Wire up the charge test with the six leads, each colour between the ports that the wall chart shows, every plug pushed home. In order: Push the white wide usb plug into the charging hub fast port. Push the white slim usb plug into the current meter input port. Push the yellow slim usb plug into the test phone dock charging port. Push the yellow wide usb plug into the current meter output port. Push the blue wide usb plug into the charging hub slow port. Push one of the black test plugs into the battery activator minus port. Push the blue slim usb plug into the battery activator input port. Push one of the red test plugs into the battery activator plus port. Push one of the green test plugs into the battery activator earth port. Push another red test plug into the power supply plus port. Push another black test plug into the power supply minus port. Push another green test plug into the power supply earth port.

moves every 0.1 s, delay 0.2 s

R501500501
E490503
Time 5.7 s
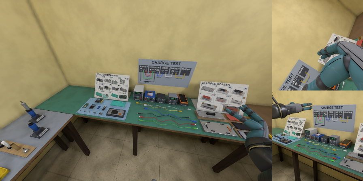C534 R594565311475483595596511527081t513490603i518589604m503590605e566583184 E528534

E464510
E431520
E404528
E393532
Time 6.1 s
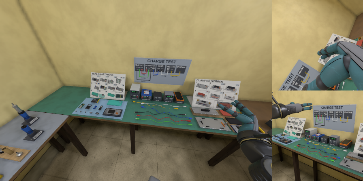C536 R583564323464483592592511538081t513490603i518589604m503590605e571582193 E521536

E403529
E431520
hold
hold
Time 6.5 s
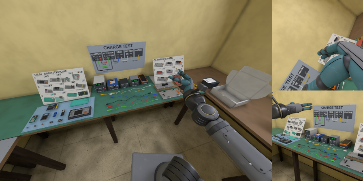C543 R538562350430483570569511572081t513490603i518589604m503590605e579579226 E497543

hold
hold
hold
hold
hold
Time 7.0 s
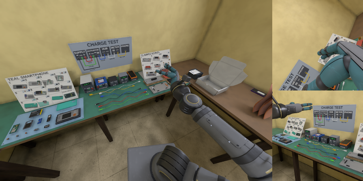C544 R531561352426483566565511575081t513490603i519589604m504590605e579579231 E494544

hold
Ri501500500
Rm501500500
Ri502500500m502500500
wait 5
R499499501500500499500
R495496502501499496500
R487490503503497491500
R477485504505495484500
R467480505507493478500
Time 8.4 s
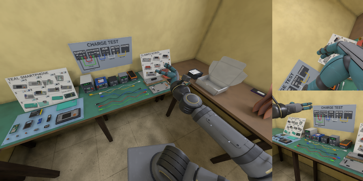C544 R530561352425484565564509576081t513490603i520589604m505590605e578577232 E494544

R455477504509490472500
R441478503510488466500
R428484500511485461500
R415497496510483458500
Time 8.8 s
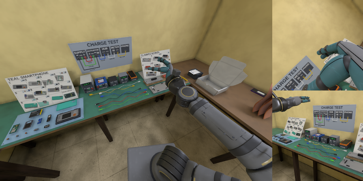C544 R516554353417503556555483582081t513490603i520589604m505590605e572568236 E494544

R408516493507481455500
R406541492502480453500e449470524
R413569494495482452500e446474529
R427593496488486453500e445480535
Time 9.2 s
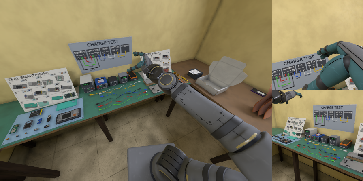C544 R484556351420544540517452586081t513490603i520589604m505590605e555555244 E494544

R446608499483491454500e445486541
R465611500481495457500
R481604501482497462500
R491592501485499468500
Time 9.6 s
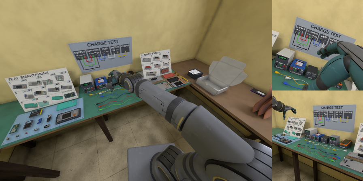C544 R460592349456588517476470592081t513490603i520589604m505590605e535549259 E494544

R496576503489501474500e477509555
R497560504493502480500e486513554
R497542508496503487500e496515551
R495528509499503493500e501516545
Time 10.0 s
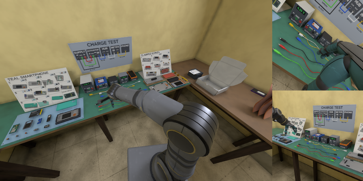C544 R457626349495600499469500595081t513490603i520589604m505590605e525552279 E494544

R494517511501503498500e505516538
R494509512502504501500e508515531
R494503512502504503500e508513525
R496499511503503504500e507510518
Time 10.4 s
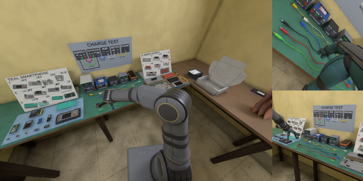C544 R455637352504600497473504596081t513490603i520589604m505590605e526558294 E494544

R498498507502502503500e505506511
hold
R500499501
hold
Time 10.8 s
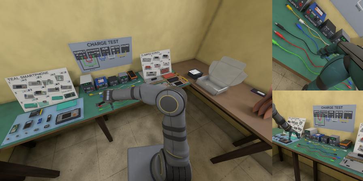C544 R453637355500600500477500597081t513490603i520589604m505590605e528561300 E494544

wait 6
B501500501
B507499503
B517499508
B528498513
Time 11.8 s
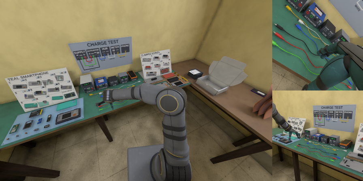C544 R453637356500600500477500597081t513490603i520589604m505590605e528561301 E494544

R501501503 B538498518
B546497523
B554497527
B560496529
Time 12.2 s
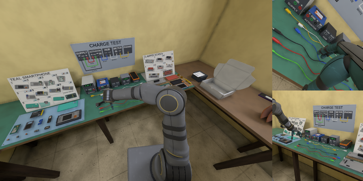C544 R453637356500600500477500597081t513490603i520589604m505590605e528561303 E494544

B565496531
B567496532
B568497533
B568497533
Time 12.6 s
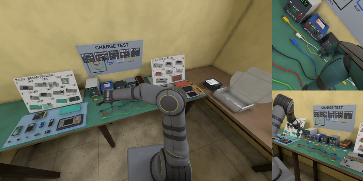C544 R453637356500600500477500597081t513490603i520589604m505590605e527561303 E494544

B565497531
B560496529
B554496526
B546497522
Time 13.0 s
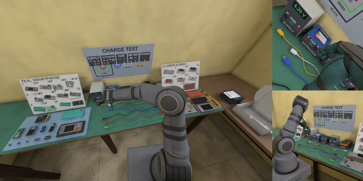C544 R453637355500600500477500597081t513490603i520589604m505590605e528561302 E494544

B537498518
B528498514
B517499509
hold
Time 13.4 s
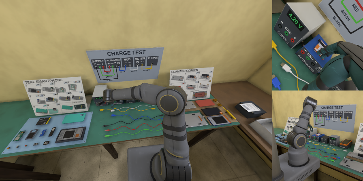C544 R453637355500600500477500597081t513490603i520589604m505590605e528561300 E494544

hold
hold
hold
R501502501i500499501
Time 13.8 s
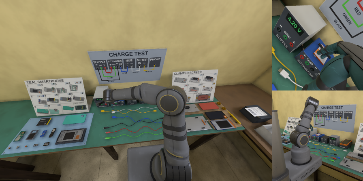C544 R453637356500600500477500597081t513490603i520589604m505590605e528561300 E494544

R501510503t500506501i500491501m500494500
R501520506t500511501i500486501m500488500
R501525509t500512501m500488500
R501524508500501500500t500512500i500490499m500488500
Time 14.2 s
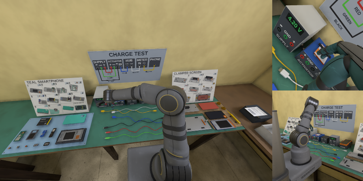C544 R454639356500600500477500597080t513493604i520583606m505587605e528562301 E494544

R501515505t500511500i500489500m500488500
Rt500512500i500488500m500488500
R501501501t500512500i500488500m500488500
Rt500511500i500495500m500489500
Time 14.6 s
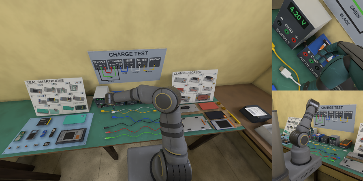C544 R454647359500600500478500598050t513507605i520569605m505571605e526565304 E494544

Rt500508500i500495500m500495500
Rt500503500m500496500
Ri500499500
R499504500t501509498i500494499m500493498
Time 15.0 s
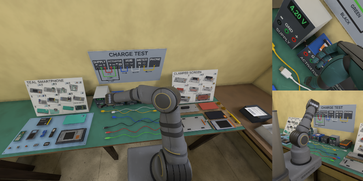C544 R454647359500600500478500598029t513519605i520560605m505560605e526565304 E494544

R497514500t500504500i500497500m500497500
R495524499t501513497i499493499m500494498
R493532499t499499501i500500501m500501501
R492534499i500501500e488518515
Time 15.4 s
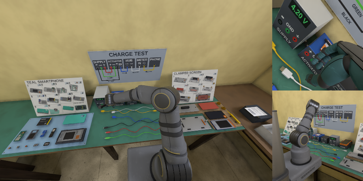C544 R453650359500600500478500598019t513524604i520555605m505555605e524567306 E494544

R493534499m500502501
R495531499
R497526499t500499500
R499520500
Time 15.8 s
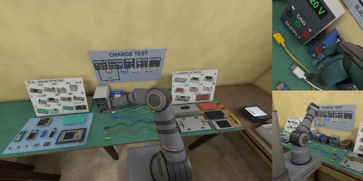C544 R450663358500600500478500598020t513524605i520555605m505556605e519573311 E494544

R500514500
R501509500
hold
hold
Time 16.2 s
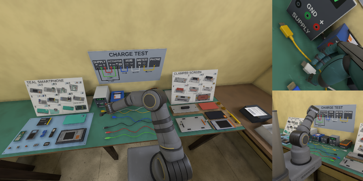C544 R449670358500600500478500598020t512523605i520556605m505556605e517576313 E494544

hold
Rt500503500i500498500m500497500
Rt500505500i500496500m500495500
R501500501m500495500
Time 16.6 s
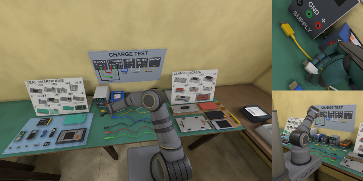C544 R449671358500600500478500598020t512523605i520556605m505555605e517576313 E494544

Rt500506500i500496500m500495500
Rt500503500i500496500m500497500
Rt500502499i500497500m500500499
Rt501513496i499496498m500495497
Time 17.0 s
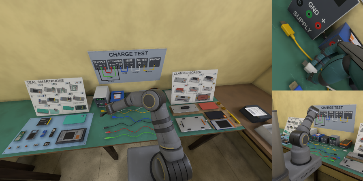C544 R449670358500600500478500598014t512525605i520552605m505551606e517576313 E494544

Rt503523491i499492497m499490495
Rt504531487i498488495m499486494
Rt504529487
Rm499486493
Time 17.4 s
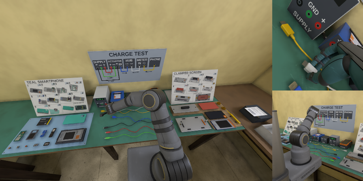C544 R449671358500600500478500598011t513527604i520551605m505550605e517576313 E494544

Ri498487495
hold
hold
Rt505527488
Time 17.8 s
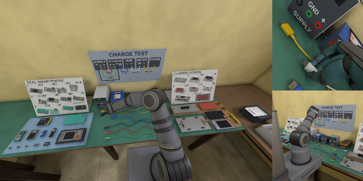C544 R449671358500600500478500598010t513528604i520551605m503550605e517576313 E494544

hold
R500500500
Rt504527488
Rt503527488m501487494
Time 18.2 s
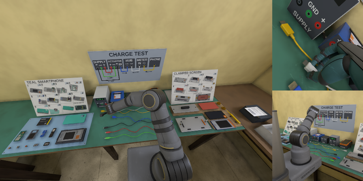C544 R449671358500600500478500598010t514528605i520551605m503550605e517576313 E494544

hold
hold
hold
hold
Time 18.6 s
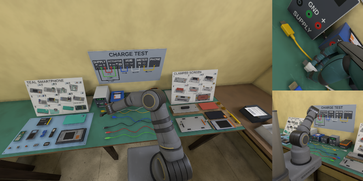C544 R449671358500600500478500598010t513528605i520551605m504550605e517576313 E494544

R501492499
R501483497500501500500
R502473496500506500500
R503467495500511500500
R506465494500517500500
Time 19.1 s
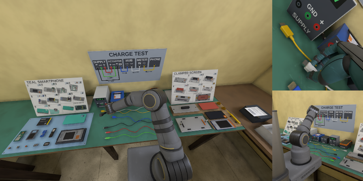C544 R449667357500600500479500598010t514528605i520551605m504550605e518573311 E494544

R510465493500520500500
R519471492500521500500e506486487
R526478492500522500500
R533488493500522500500
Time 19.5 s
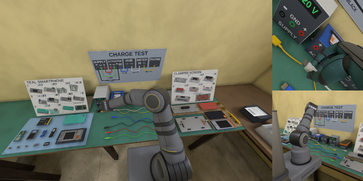C544 R452654355500600500501500600010t514528605i520551605m504550605e519567305 E494544

R536494494500522500500
R539498497500522499500
R539499499499522499500
R539500501499522500500
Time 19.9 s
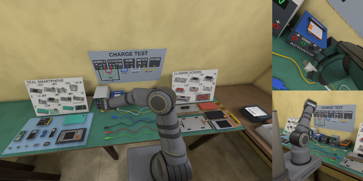C544 R463650352499600500528500596010t514528605i520551605m504550605e522562301 E494544

R538500502499522500500
R538501503500522500500
R537502503500522499500e508498500
R537505505500522499500
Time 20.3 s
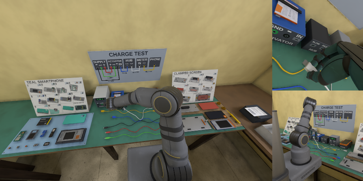C544 R478650352499600500554501584010t514528605i520551605m504550605e525560298 E494544

R534510508500521499500
R529514512500520500500
R523515513500517500500
R514510510500511500500
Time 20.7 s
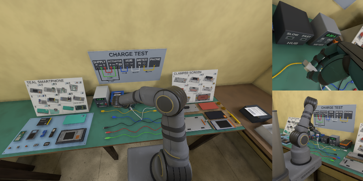C544 R491652355500600500576500566010t514528605i520551605m504550605e527562300 E494544

hold
hold
hold
hold
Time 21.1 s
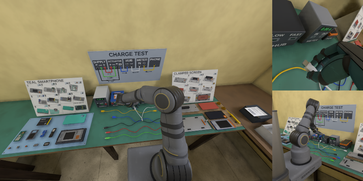C544 R495656358500600500583500555010t514528605i520551605m504550605e527564303 E494544

hold
hold
hold
R500504508500508500500
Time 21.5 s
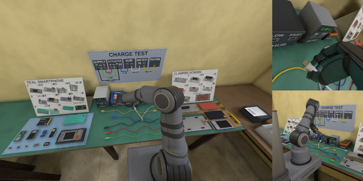C544 R495656358500600500583500555010t514528605i520551605m504550605e527564303 E494544

R500507516500516500500
R500510521500521500500
R500509521500521500500
R500508521500520500500
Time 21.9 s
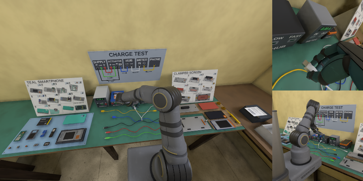C544 R495657361500600500590500544010t514528605i520551605m504550605e525569308 E494544

R499507521500518501500
R499505518500512500500
R500502515
R500501510
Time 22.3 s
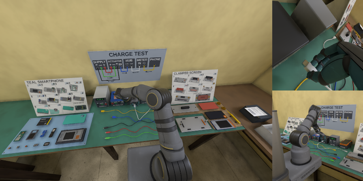C544 R495661369500600499598500520010t514528605i520551605m504550605e521578315 E494544

R500500507e502506504
R500499504
R500498503
R501499501
